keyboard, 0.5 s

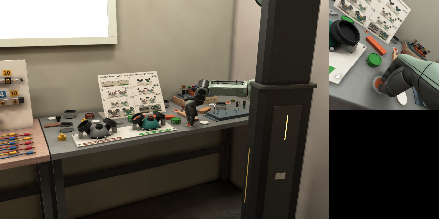R 153 552 1681, 0 100 1, -30 -1 95, 1, tips 19 40 149, 21 69 151, 8 52 89, -13 48 80. Base. Camera 568, 0 27 96, 100 0 0

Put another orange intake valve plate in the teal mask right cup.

> r16 x1 thumb 1 4 -1 index 1 -3 -1 middle 0 0 -8 ring 0 0 -5
